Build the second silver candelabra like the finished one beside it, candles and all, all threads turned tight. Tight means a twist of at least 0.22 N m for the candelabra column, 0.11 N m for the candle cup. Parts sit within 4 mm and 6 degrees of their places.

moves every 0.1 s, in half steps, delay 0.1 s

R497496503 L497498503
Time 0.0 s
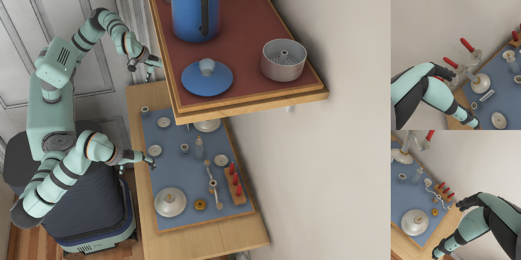C550 R444732405500600500597500523080t513490603i518589604m503590605e369728368 L458729507500600500403500477081t513510603i518411604m503410605e399700566

hold
Li501500500
L497496500m501500500
Li502500500m502500500
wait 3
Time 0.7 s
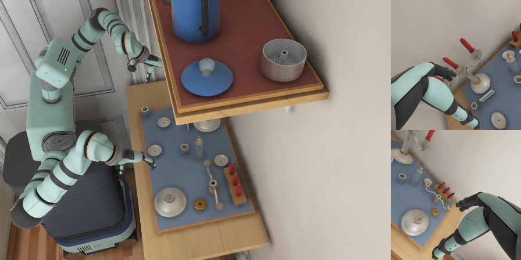C550 R445732405500600500597500523080t513490603i518589604m504590605e369728368 L458729507500600500403500477081t513510603i520411604m505411605e399700566

hold
hold
hold
Ri501500500
Rm501500500
Ri502500500m502500500
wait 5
B500496498
B501486494
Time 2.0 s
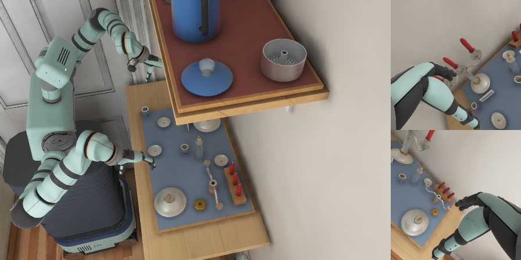C550 R444732405500600500597500522080t513490603i520589604m505590605e368728367 L458728507500600500403500478081t513510603i520411604m505411605e399700565

B502473488
R501502487 L500498489 B502461482
B502452478
B502444474
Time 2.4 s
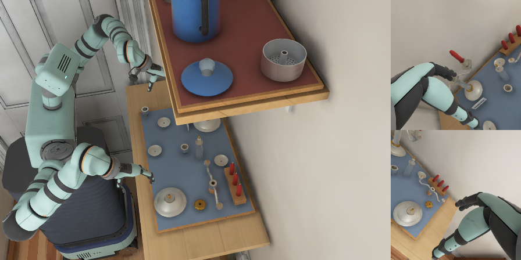C550 R444732384500600500598500517080t513490603i520589604m505590605e366728350 L463729485500600500402500483081t513510603i520411604m505411605e407700546

B502440472
B502440472
B502442473
B502447476
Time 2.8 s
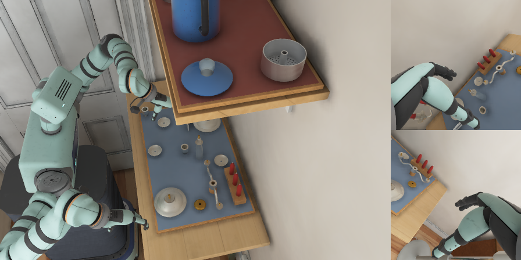C550 R441733348500600500600500509080t513490603i520589604m505590605e361728322 L469729447500600500400500491081t513510603i520411604m505411605e418700514

B502455480
B502466484
B501478490
hold
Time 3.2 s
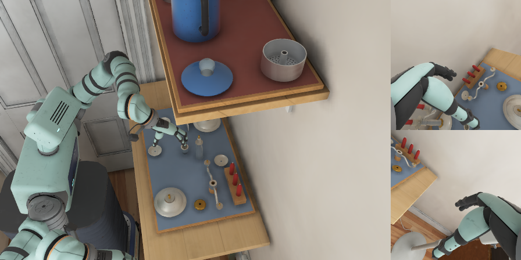C550 R438733327500600501600500504080t513490603i520589604m505590605e357728306 L470729424500600501400500496081t513510603i520411604m505411605e423700496

hold
hold
hold
hold
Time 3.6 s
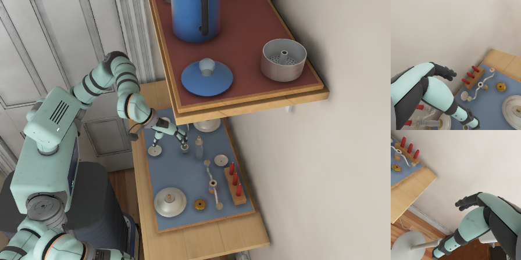C550 R438732330500600500600500504080t513490603i520589604m505590605e356728306 L470728427500600500400500496081t513510603i520411604m505411605e423700495

hold
hold
hold
hold
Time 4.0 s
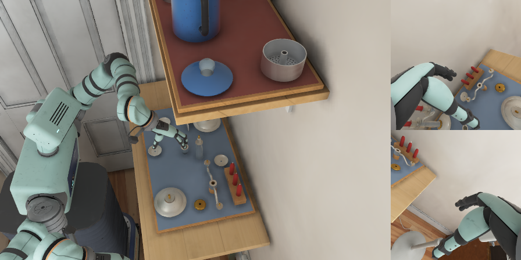C550 R438732328500600500600500504080t513490603i520589604m505590605e356728306 L470729425500600500400500496081t513510603i520411604m505411605e423700495

R516490512500494500500t500505501i500492501m500494500 L506510520500494500500t500495501i500508501m500506500
R539488520500488500500t500511501i500487501m500489500 L515526534500488500500t500489501i500514501m500511500
R562496534500484500500t500508501i500491501m500488500 L525540552500484500500t500488501i500514501m500512500
R575508549500480500500t500505500i500496500m500495500 L533550567500478500500t500488500i500511500m500512500
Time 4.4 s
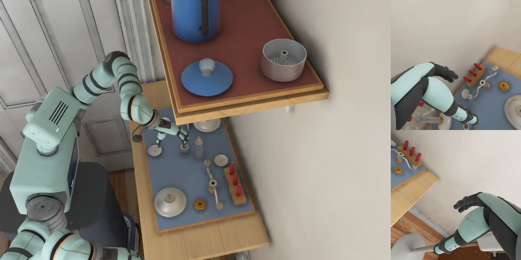C550 R446731332499600500599501512068t513498605i520578606m505580605e367727304 L474734432500600500401500488067t513501605i520424606m505420605e424702499

R578516560499478499500t500505500i500498500m500496500 L534556574500476500500t500490500i500504500m500510500
R574520565500476497500t500503500i500499500m500499500 L534556574500476500500t500495500i500504500m500505500
R568526568500476497500t500510501i500496500m500495500 L533554573500476500500i500500499m500501500
R564530569501478499500t500502500i501500500m500499500 L533554573500476500500t500494500i500504500m500502500
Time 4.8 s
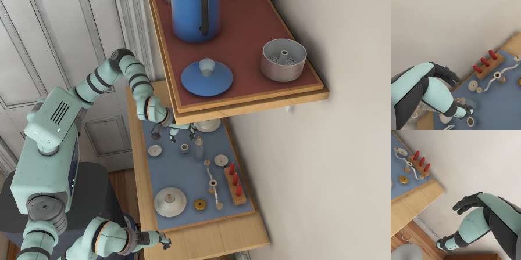C550 R464737346499600500596501529061t513503605i520576606m505577605e386728305 L482747448500600500405500470051t513493605i520429605m505428605e426707509

R561532572501478499500t500508500i500496500m500496500 L534556571501476499500t500499500i500501500
R559534575500476497500t500497500i500501500m500501500 L534558571501476499500t500495500i500503500m500503500
R553536578499476499500t500497500e577516526 L532558568500476500500t500501500i500499500m500501500
R547538581500476500500e573514531 L529556563500478500500i500499500
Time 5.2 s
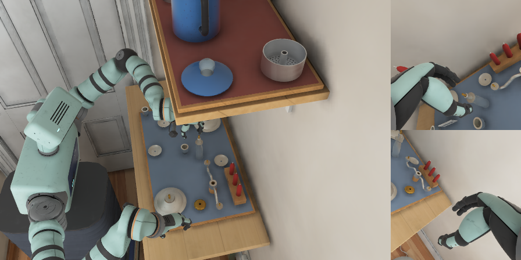C550 R477745362499600500589501546057t513505605i520575606m505575605e404731310 L490761463500600500412500453046t513489605i520431605m505431605e428713516

R542540581501476499500 L523546549500482500500i500499500
R539544581500478497500 L514532532499488499500
R533548581500478497500 L505516515501494499500
R528550581501476499500 L499502504501498499500
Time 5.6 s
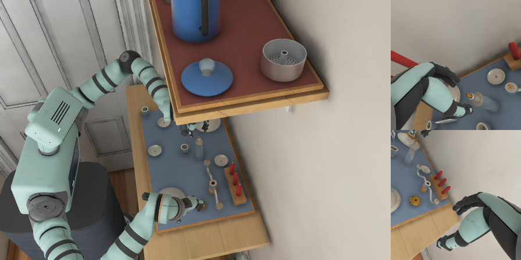C550 R486756380499600499579501561060t513503605i520576606m505576605e418736317 L494769471500600500417500444048t513491605i520431605m505431605e429717518

R525554579501476499500
R520558577501478499500
R516564576501478499500
R512568572500476497500
